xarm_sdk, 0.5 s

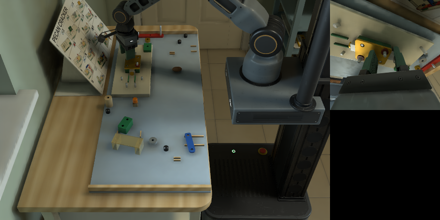R 581 -153 81, 1 0 -100, 51 -86 0, 41. Base. Camera 375 1151 1025, 3 -71 -70, -100 -2 -2
arm.set_servo_cartesian([581.0, -153.2, 81.4, 179.8, -0.4, 30.8])
arm.set_gripper_position(371)
base.move(0.0, 0.0, 0.0)

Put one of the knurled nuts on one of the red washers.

arm.set_servo_cartesian([575.3, -209.4, 116.2, 179.9, -0.2, 51.4])
arm.set_gripper_position(385)
